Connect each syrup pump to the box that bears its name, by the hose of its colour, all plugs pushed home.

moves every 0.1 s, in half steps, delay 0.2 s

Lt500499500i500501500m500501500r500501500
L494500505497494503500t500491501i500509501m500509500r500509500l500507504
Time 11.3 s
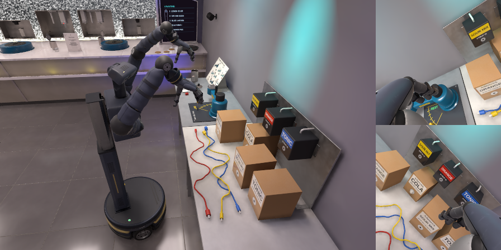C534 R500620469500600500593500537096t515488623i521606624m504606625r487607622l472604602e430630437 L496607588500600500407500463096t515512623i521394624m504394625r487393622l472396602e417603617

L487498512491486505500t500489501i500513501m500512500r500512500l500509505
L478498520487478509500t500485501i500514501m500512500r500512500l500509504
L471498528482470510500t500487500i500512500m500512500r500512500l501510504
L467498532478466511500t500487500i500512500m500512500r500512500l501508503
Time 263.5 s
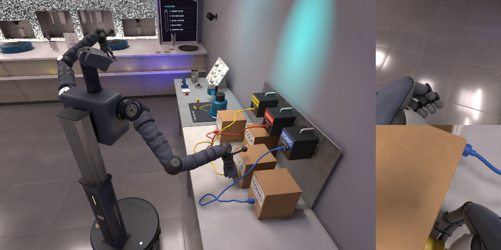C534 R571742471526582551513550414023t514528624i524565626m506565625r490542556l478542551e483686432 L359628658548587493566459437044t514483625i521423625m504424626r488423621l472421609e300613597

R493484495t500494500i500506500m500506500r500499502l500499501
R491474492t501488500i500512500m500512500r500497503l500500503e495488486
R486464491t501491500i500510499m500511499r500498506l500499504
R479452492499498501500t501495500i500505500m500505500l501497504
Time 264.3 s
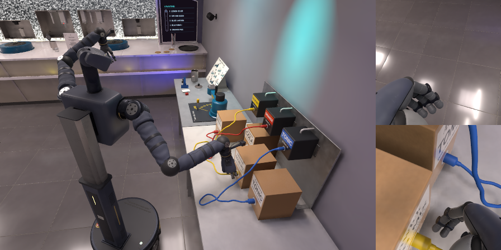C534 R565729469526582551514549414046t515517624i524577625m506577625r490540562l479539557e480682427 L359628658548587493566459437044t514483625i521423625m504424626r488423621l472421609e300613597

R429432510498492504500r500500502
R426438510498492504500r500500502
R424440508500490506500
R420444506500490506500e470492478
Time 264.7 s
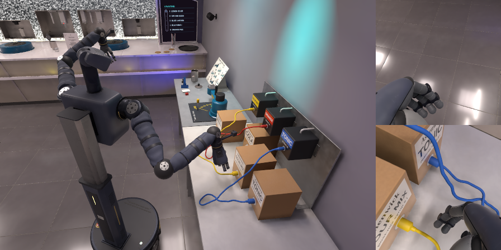C534 R551713470522583552517549414062t515509624i524585625m506585625r490540565l478539560e473680421 L359628658548587493566459437044t514483625i521423625m504424626r488423621l472421609e300613597

R419446505500488506500e470490478
R418446503500488506500
R419450499500488506500
R431460500498488504500
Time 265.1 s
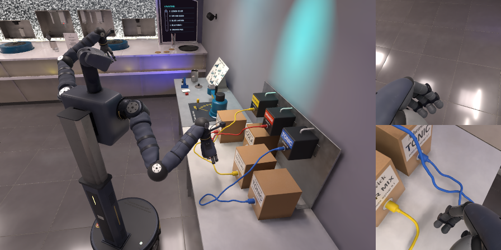C534 R533701471516584552522549415062t515508624i524586625m506585625r490540566l478539560e466679417 L359628658548587493566459437044t514483625i521423625m504424626r488423621l472421609e300614597

R445468501498490504500e482490489
R459478499500494506500e488482487
R472486498501496504500e489482488
R486492499500496503500
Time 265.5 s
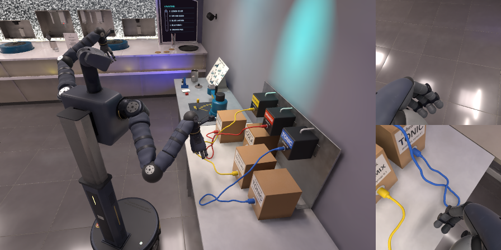C534 R519693471510585552527548417062t515508624i524586625m506585625r490540566l478539560e461678414 L359628658548587493566459437044t514483625i521423625m504424626r488423621l472421609e300613597

hold
hold
hold
hold
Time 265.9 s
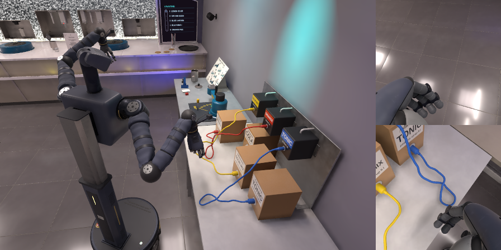C534 R516691470508585552527548417062t515508624i524586625m506585625r490540566l478539560e460676413 L359628658548587493566459437044t514483625i521423625m504424626r488423621l472421609e300613597

hold
hold
hold
hold
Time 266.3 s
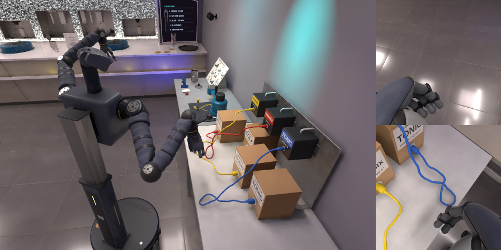C534 R516691471507585552527549417062t515508624i524586625m506585625r490540566l478539560e460676413 L359628658548587493566459437044t514483625i521423625m504424626r488423621l472421609e300613597

hold
hold
hold
hold
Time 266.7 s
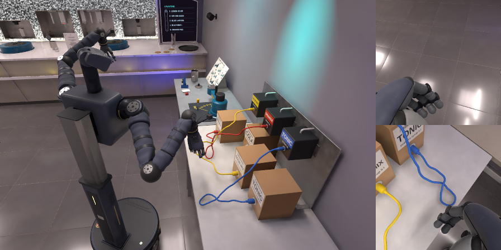C534 R516691471507585552527549417062t515508624i524586625m506585625r490540566l478539560e460676413 L359628658548587493566459437044t514483625i521423625m504424626r488423621l472421609e300613597

done
